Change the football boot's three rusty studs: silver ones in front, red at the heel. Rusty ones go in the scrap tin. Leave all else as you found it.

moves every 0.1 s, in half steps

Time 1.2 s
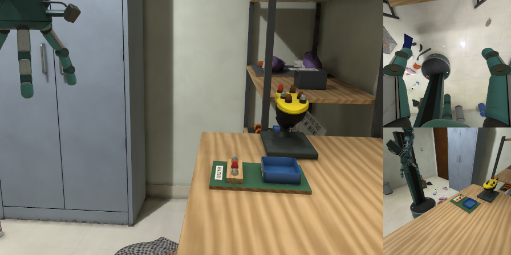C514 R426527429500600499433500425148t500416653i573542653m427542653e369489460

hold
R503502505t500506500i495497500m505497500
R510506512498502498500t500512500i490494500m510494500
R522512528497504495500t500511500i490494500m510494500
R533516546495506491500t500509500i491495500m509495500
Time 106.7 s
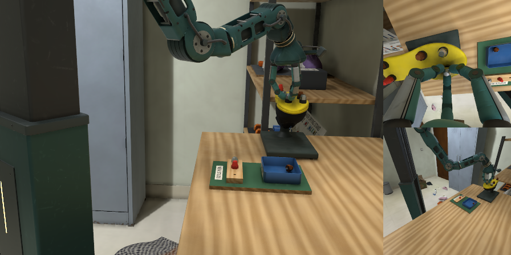C514 R572550541512599508427514433014t500484653i512507652m486508653e499510489

R500498500500488500500t500498500i502501500m499501500
R500500500494452498500t500497500i502501500m499501500
R500500500488412494500t500496500i504502500m497502500
R500502500488390492500t500497499m497502499
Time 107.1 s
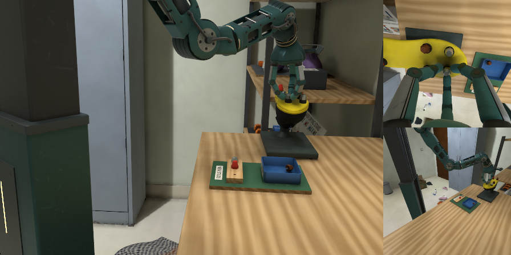C514 R572549541512599507461511409020t500480653i515509652m484509653e502509488

R500502500488384492500
R502500498488384492500
R502498500488384492500
R502498500488384492500
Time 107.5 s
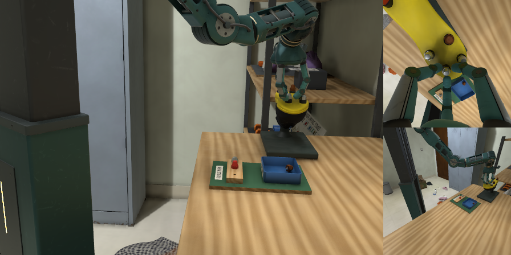C514 R572550541511599508541503409024t500479652i517510652m482510652e513501489

R500498502488386492500
R500500502486388492500
R500500502488394492500
R498498500492428494500
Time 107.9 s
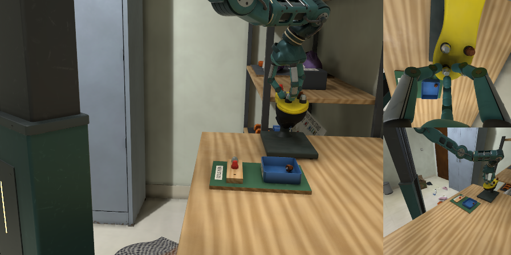C514 R572549541511599508592493462024t500479652i517510652m482510652e524484497

hold
R498502498498494500500
R500500500
hold
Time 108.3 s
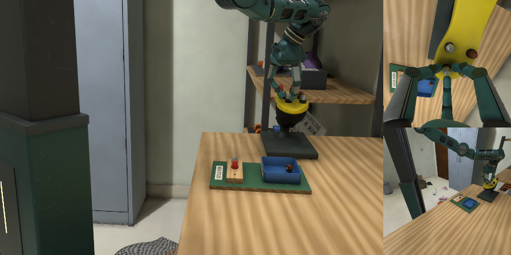C514 R572549541511599508594492468024t500479652i517510652m482510652e525480499

Rt500502500i498499500m501499500
R500502502500502500500t500505500i496498500m503498500
R500500500502504500500
R500500500t500505500i496498500m503498500
R500500498500508502500t500505500i496498500m504498500
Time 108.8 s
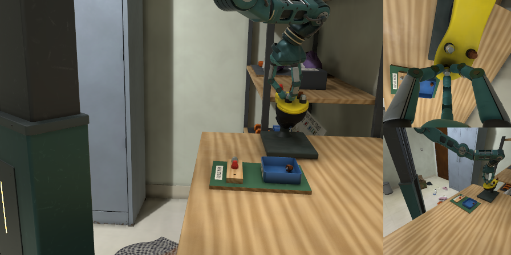C514 R572550541511599508594492466016t500484653i514508653m485509652e525481498

R502502500504544504500t500500499i499500500
R502502498510586506500t500499499m504498500
R500502498512608508500t500505498i496498498m503498499
R500500500514614508500t500510497i491494495m507496496
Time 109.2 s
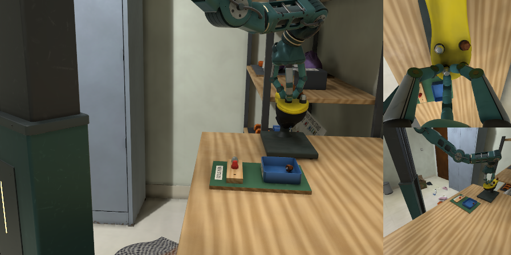C514 R572550541511599507567498426015t500483653i513508653m487507653e519493493

R500500500514616508500t500515494i486491492m511494493
R500500500514616508500i486491492m512493492
R500500500514616508500i487492493m512493493
R500500500514616508500
